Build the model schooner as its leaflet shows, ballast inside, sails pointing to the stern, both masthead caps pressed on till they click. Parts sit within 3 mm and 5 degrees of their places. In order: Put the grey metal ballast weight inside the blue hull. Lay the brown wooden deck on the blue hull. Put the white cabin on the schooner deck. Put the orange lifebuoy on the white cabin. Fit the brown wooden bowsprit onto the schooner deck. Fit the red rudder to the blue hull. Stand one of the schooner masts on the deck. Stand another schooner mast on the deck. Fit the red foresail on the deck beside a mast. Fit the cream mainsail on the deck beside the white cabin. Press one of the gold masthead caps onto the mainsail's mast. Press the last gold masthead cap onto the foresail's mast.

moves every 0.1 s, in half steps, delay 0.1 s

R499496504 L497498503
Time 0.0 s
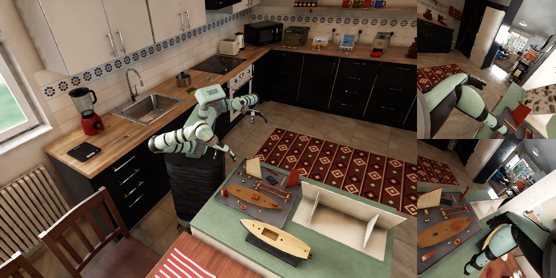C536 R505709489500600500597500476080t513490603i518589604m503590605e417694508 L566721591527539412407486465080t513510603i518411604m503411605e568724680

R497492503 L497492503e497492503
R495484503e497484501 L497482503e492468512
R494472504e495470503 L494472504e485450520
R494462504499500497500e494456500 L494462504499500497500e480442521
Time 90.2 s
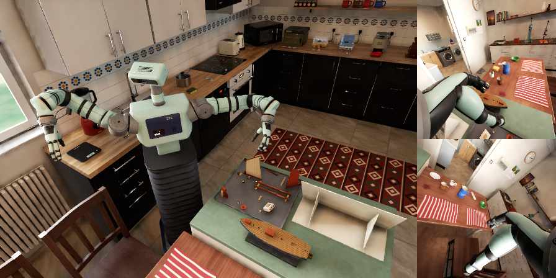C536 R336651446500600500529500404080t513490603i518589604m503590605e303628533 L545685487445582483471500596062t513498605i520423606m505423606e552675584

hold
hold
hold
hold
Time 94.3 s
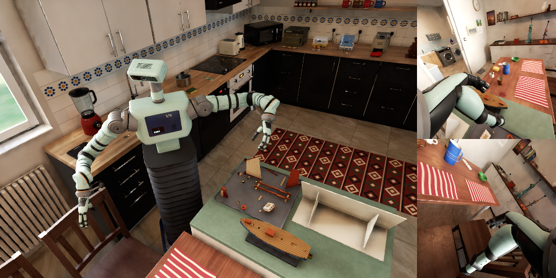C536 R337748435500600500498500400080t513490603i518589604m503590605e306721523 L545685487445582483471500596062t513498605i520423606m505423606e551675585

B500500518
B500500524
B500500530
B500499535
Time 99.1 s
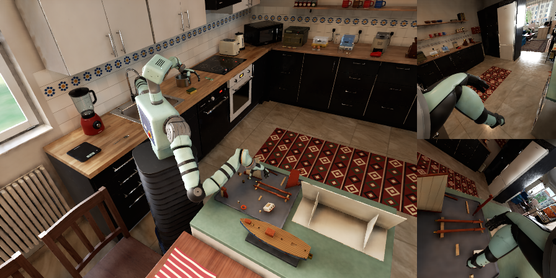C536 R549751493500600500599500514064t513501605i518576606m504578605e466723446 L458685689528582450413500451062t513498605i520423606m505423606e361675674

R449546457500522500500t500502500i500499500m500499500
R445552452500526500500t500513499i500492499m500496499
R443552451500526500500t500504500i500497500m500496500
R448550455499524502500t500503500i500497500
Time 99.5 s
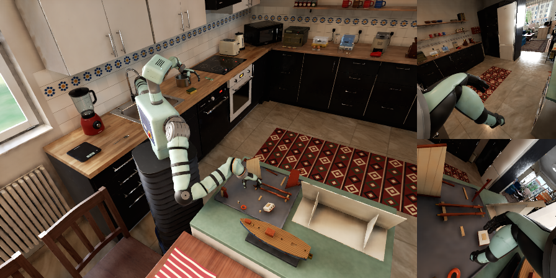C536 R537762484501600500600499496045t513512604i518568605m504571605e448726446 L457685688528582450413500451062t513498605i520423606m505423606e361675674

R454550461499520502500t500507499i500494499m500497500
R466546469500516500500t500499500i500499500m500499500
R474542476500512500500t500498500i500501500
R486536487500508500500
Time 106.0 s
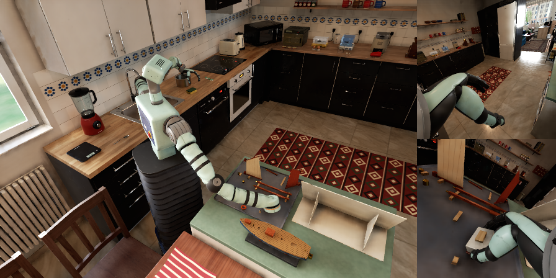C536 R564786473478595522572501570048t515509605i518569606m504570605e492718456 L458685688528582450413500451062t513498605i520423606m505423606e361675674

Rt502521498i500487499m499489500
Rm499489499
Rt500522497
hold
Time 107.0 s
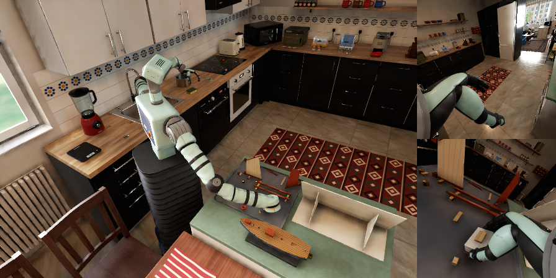C536 R564784473478595522572501570046t516508605i518568606m503567607e492717455 L458685688528582450413500451062t513498605i520423606m505423606e361675674

R496460501497502497500
R490452503491506495500
R485450506485510493500
R479452512480514491500
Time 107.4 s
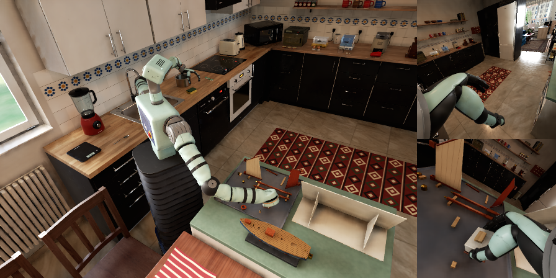C536 R563775473483597516575503566046t516508605i518568606m503567607e485713446 L458685688528582450413500451062t513498605i520423606m505423606e361675674

R476456515478516490500
R475460519476516490500
R474466521472518488500
R473476525472518488500
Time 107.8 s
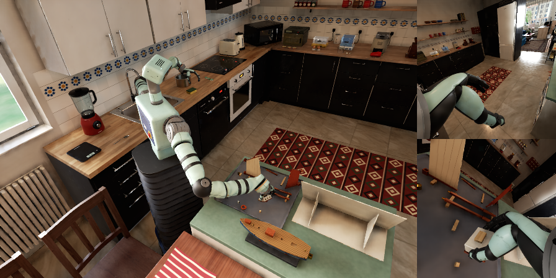C536 R557767477492600497583508554046t516508605i518568606m502567607e478701436 L457685688528582450413500451062t513498605i520423606m505423606e361675674

R475482525472516488500
R477486524470516490500
R477490524470518490500
R476494526470518490500
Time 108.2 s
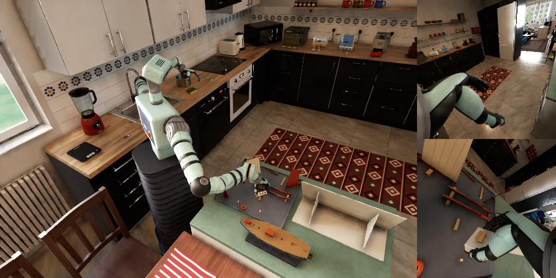C536 R552765481498597476590512541046t516508605i518568606m502567607e478702436 L458685688528582450413500451062t513498605i520423606m505423606e361675674

R476498526470518490500
R478504526470518490500
R478508528470518490500
R478512528469518492500
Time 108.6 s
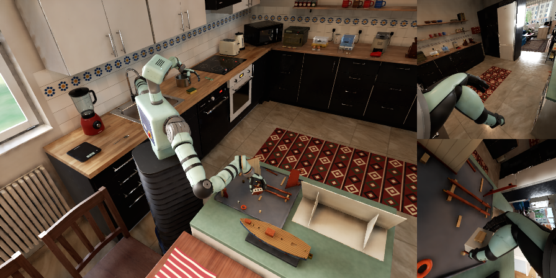C536 R547765487501589454596512525046t516508605i518568606m502567607e479712443 L458685688528582450413500451062t513498605i520423606m505423606e361675674

R478518528467518493500
R480524529468520493500
R480528527469520492500
R479534525470518494500
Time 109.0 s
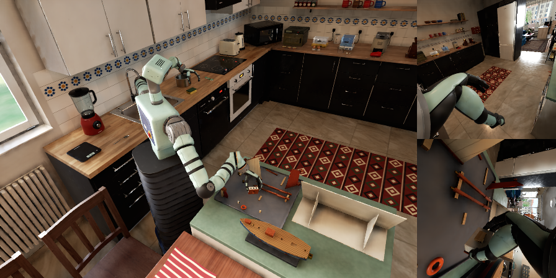C536 R543770492498576435599509508046t516508605i518568606m502567607e480728457 L458685689528582450413500451062t513498605i520423606m505423606e361675674

R480540523472516495500
R483542520476514496500
R484542516480512497500
R489540509486508497500
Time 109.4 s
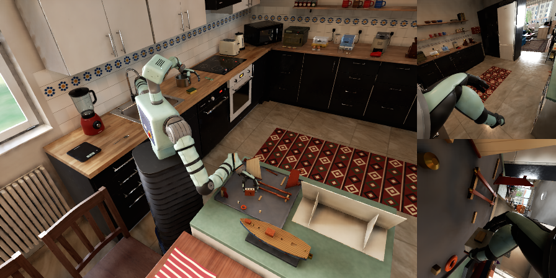C536 R539779496492562422600506495046t516508605i518568606m502567607e478737471 L457685689528582450413500451062t513498605i520423606m505423606e361675674

R492538504494504498500
R497528501498502499500
R501514498
R499506497
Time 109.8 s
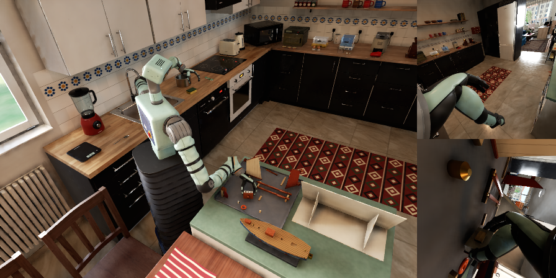C536 R538785497491559420600505492046t516508605i518568606m502567607e478739474 L458685689528582450413500451062t513498605i520423606m505423606e361675674

hold
hold
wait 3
R501498496
hold
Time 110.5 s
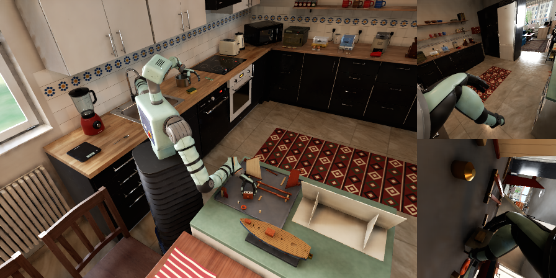C536 R538785497491560420600505493046t516508605i518568606m502567607e478739474 L458685689528582450413500451062t513498605i520423606m505423606e361675674

R499498497
hold
hold
R499500497
R501502498
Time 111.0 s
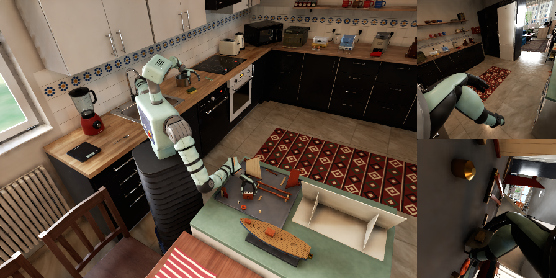C536 R538786497491560420600505493046t516508605i518568606m502567607e478739474 L458685689528582450413500451062t513498605i520423606m505423606e361675674

R501502498
hold
hold
Rt499516498i500491499m500492498
Rt500505500i500497500m500497500
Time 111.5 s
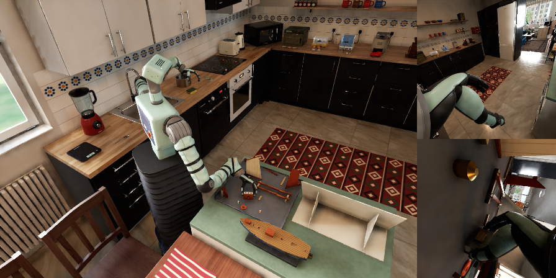C536 R538786497491560420600505493047t516507605i517568606m502567607e478739474 L457685689528582450413500451062t513498605i520423606m505423606e361675674

Rt500499500i500501500m500501500
Rt500499500i500502500m500502500
Rt500499500i500502500m500502500
Rt500498500i500502500m500502500
Rt500494500i500507500m500506499
Rt498489499i500512499m500514498
Rt497489499i500512499m501514498
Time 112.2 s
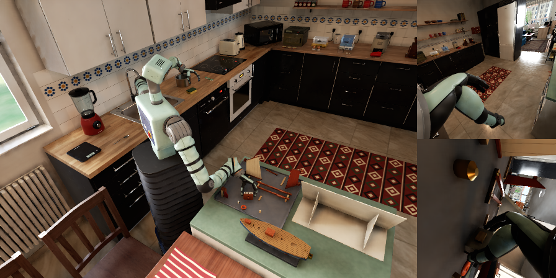C536 R538786497491560420600505493063t516500605i518577606m502576606e478739474 L458685689528582450413500451062t513498605i520423606m505423606e361675674

Rt497494499i500507499m501509499
Rt498499500m501503500
hold
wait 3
R499496497503500499500
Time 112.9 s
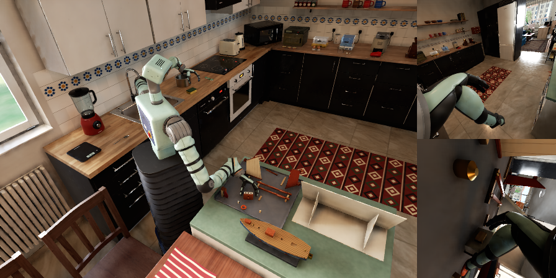C536 R538786497491560420600505493076t513495605i518584605m504584606e478739474 L458685689528582450413500451062t513498605i520423606m505423606e361675674

R499496497507500498500
R499494497513500498500
R499494497520502498500
R497494495528502497500e497484465
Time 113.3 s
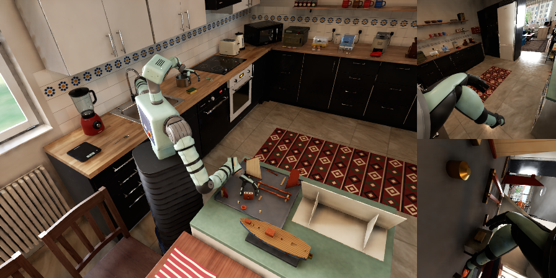C536 R538786497492567426600504493076t513495605i518584605m504584606e477738471 L458685689528582450413500451062t513498605i520423606m505423606e361675674

R498490493534502494500
R498490493540502495500
R499492491544502496500
R497492490546502495500
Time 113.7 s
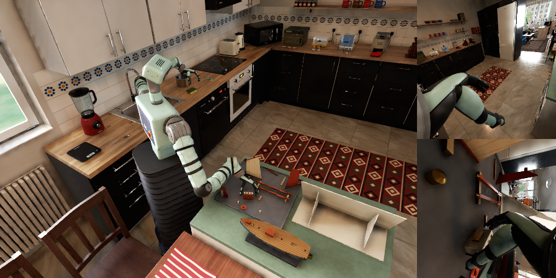C536 R538785497494586449600503492076t513495605i518584605m504584606e475732460 L458685689528582450413500451062t513498605i520423606m505423606e361675674

R498492489546502495500
R498494489546502495500
R498496489546502495500e481454445
R500496487544502494500e480454447
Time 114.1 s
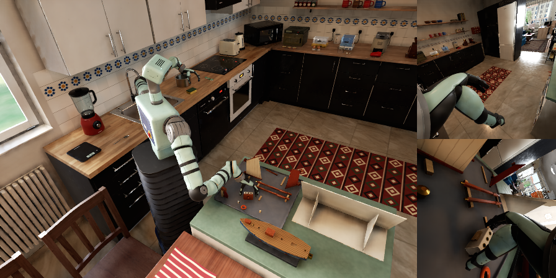C536 R538784496497598482600501491076t513495605i518584605m504584606e471724448 L457685689528582450413500451062t513498605i520423606m505423606e361675674

R500498487544502494500
R498500487547502493500
R499500485547502493500
R499500485546502495500
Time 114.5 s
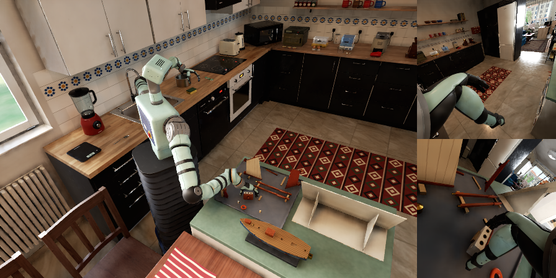C536 R538784494502599516600500490076t513495605i518584605m504584606e464716440 L457685688528582450413500451062t513498605i520423606m505423606e361675674

R498502487546502495500
R498504487546502495500
R498504489547502493500
R499504491545502492500
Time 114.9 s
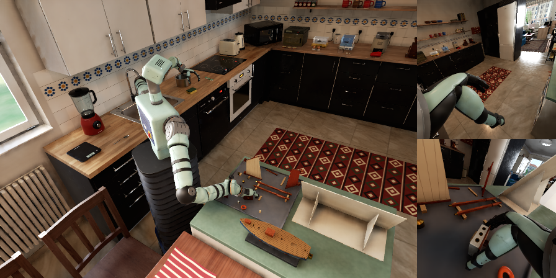C536 R537785493506587549599499489076t513495605i518584605m504584606e459712436 L457685688528582450413500451062t513498605i520423606m505423606e361675674

R500506494544502494500
R500506494542502495500
R499504496540502495500
R499504497535502495500
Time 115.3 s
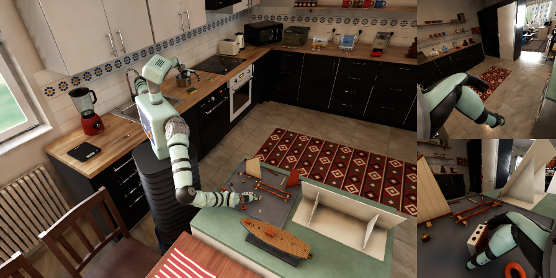C536 R537786493511567574599499487076t513495605i518584605m504584606e461712436 L457685688528582450413500451062t513498605i520423606m505423606e361675674

R501504498528500497500
R501504498522500497500
R500502500518502498500
R499500502511502499500
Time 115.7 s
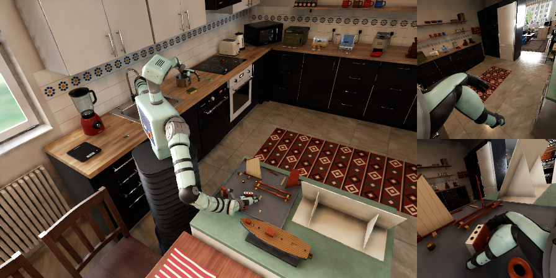C536 R538787493513552584599499486076t513495605i518584605m504584606e463714438 L457685688528582450413500451062t513498605i520423606m505423606e361675674

R500498500506500500500
hold
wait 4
R499498502
hold
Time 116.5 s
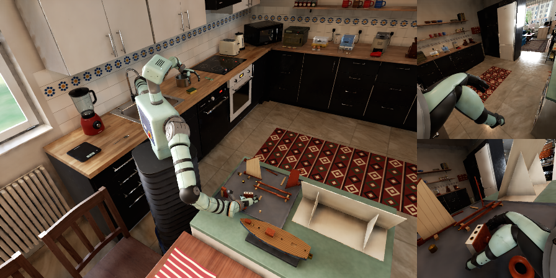C536 R538787493512550586599499486076t513495605i518584605m504584606e464714438 L457685688528582450413500451062t513498605i520423606m505423606e361675674

hold
R500498500
hold
Rt501505500i500494501m500495500
Rt502513501i500486502m500484500
Rt502517501i501484502
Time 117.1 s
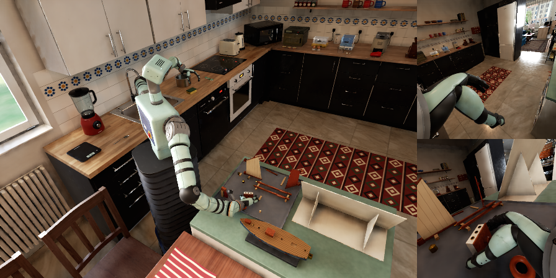C536 R538787493512550586599499486064t514501605i517577606m504578606e464714438 L457685688528582450413500451062t513498605i520423606m505423606e361675674

Rt502517499i500485500m500487500
Rt502515498m500488499
Rt502517498i500489499m500487499
Rt502521497i500485498m499487498
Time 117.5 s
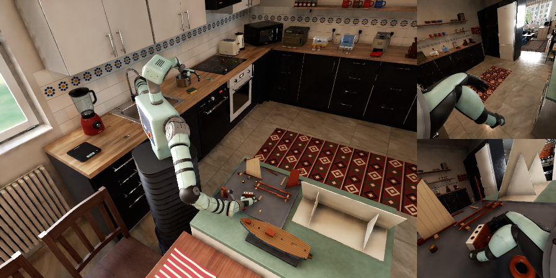C536 R538787493513550586599499486047t516508605i518568607m504568606e464714438 L457685688528582450413500451062t513498605i520423606m505423606e361675674

Ri500484498m499485497
Rm500486496
Rt499522497i500484497
hold
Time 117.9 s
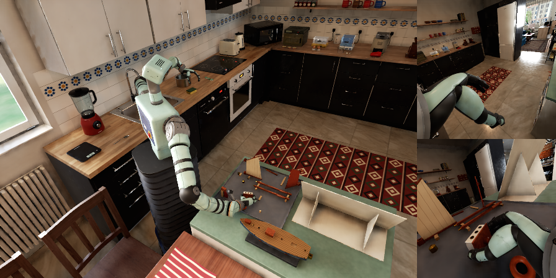C536 R538787493513550586599499486046t518507605i518566606m503565606e464714438 L457685688528582450413500451062t513498605i520423606m505423606e361675674

hold
R500492500
R500484500
R500474500
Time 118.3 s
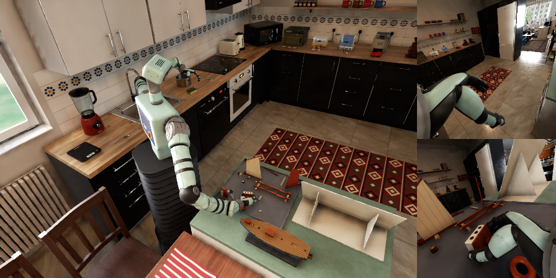C536 R538785493513550586599499486046t517506605i518566606m503565606e463713437 L457685688528582450413500451062t513498605i520423606m505423606e361675674

R500464500498502499500
R501460496490504499500
R503460497482504498500
R504464495475506498500
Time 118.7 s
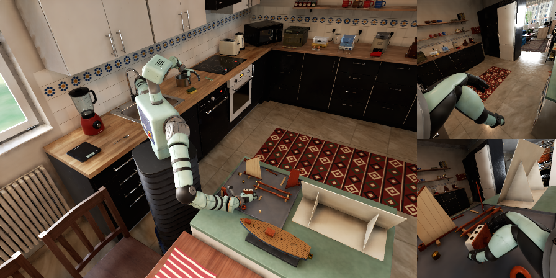C536 R538779492514555582599498484046t517506605i518566606m503565606e460710435 L457685688528582450413500451062t513498605i520423606m505423606e361675674

R504468493472508497500
R506470489470510496500
R510470484467510497500
R514474477466512499500
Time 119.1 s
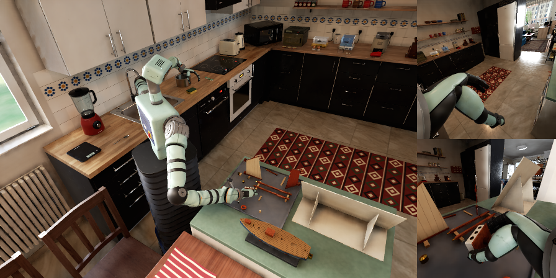C536 R539773490520571567597492479046t517506605i518565606m503565606e451711434 L457685688528582450413500451062t513498605i520423606m505423606e361675674

R519478470466512501500e487512508
R524480462466514501500e501506504
R528482455466514501500
R533484448465514503500
